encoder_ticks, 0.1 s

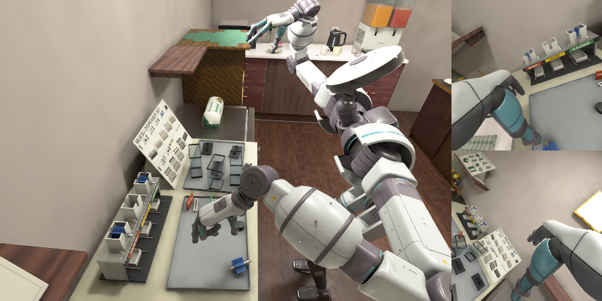R joints 132 74 -34 128 -84 92 -155, 462 -306 567, 48 -1 -88, 78 46 42, 119, tips 21 -14 152, 30 130 154, 6 130 155. L joints 134 88 -93 127 66 -79 59, 601 452 194, 1 0 -100, -95 -31 -1, 70, tips 21 3 153, 21 -120 154, 9 -54 93. Torso joints 423. Base. Camera 535 927 867, 6 -80 -59, -100 -8 1
3544,2887,1664,3501,1089,3098,290,119,21,-14,152,30,130,154,6,130,155,3568,3050,994,3496,2804,1148,2716,70,21,3,153,21,-120,154,9,-54,93,423,0,0,2048

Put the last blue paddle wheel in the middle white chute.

3545,2887,1664,3501,1089,3099,290,119,21,-14,152,30,130,154,6,130,155,3525,3096,978,3560,2754,1155,2778,70,21,3,153,21,-120,155,9,-54,92,423,0,0,2048
